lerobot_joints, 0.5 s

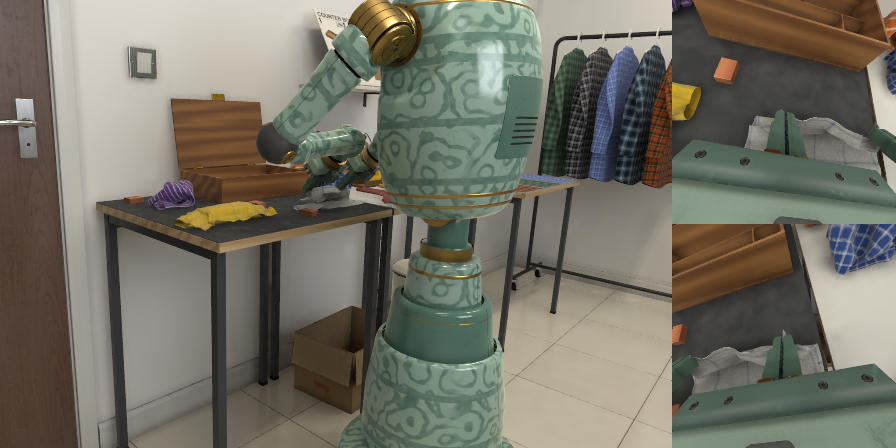R joints 27 36 -63 120 19 -87 -82, 446 -126 855, 72 8 -69, 2 -99 -10, 2. L joints 46 21 -84 111 29 -105 -63, 445 27 861, 72 -5 -69, -5 -100 2, 2. Torso joints 359. Base. Camera -597 1108 1094, 64 -74 -22, -75 -66 4
{"right_j1.pos": 27.3, "right_j2.pos": 35.7, "right_j3.pos": -62.6, "right_j4.pos": 119.7, "right_j5.pos": 19.5, "right_j6.pos": -87.1, "right_j7.pos": -82.5, "right_grip.pos": 2, "left_j1.pos": 46.3, "left_j2.pos": 20.7, "left_j3.pos": -84.4, "left_j4.pos": 110.6, "left_j5.pos": 29.4, "left_j6.pos": -104.7, "left_j7.pos": -63.3, "left_grip.pos": 2, "t1.pos": 358.5, "forward.pos": 0.0, "left.pos": 0.0, "turn_left.pos": 0.0}

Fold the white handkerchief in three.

{"right_j1.pos": 21.5, "right_j2.pos": 36.3, "right_j3.pos": -67.4, "right_j4.pos": 116.8, "right_j5.pos": -2.3, "right_j6.pos": -79.6, "right_j7.pos": -75.4, "right_grip.pos": 3, "left_j1.pos": 41.9, "left_j2.pos": 20.9, "left_j3.pos": -91.8, "left_j4.pos": 108.2, "left_j5.pos": 12.5, "left_j6.pos": -102.4, "left_j7.pos": -56.4, "left_grip.pos": 3, "t1.pos": 358.5, "forward.pos": 0.0, "left.pos": -0.1, "turn_left.pos": 0.0}
